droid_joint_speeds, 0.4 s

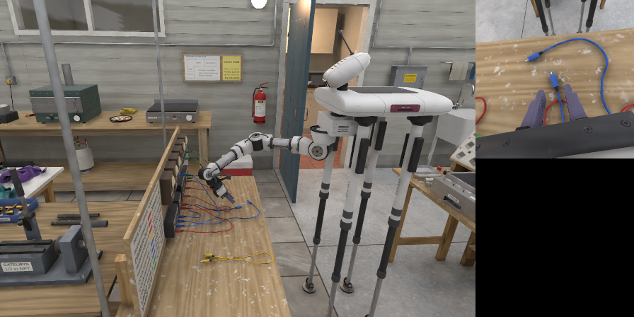R joints 38 88 -109 74 -69 107 -153, 700 -41 64, -63 -10 -77, -17 99 0, 32. Torso joints 675. Base. Camera 806 1383 889, -9 -92 -37, -100 9 1

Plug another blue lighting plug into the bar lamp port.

[0.02, -0.01, -0.02, 0.06, -0.04, -0.02, -0.03, 0.71, 0.000, 0.000, 0.000, 0.000]
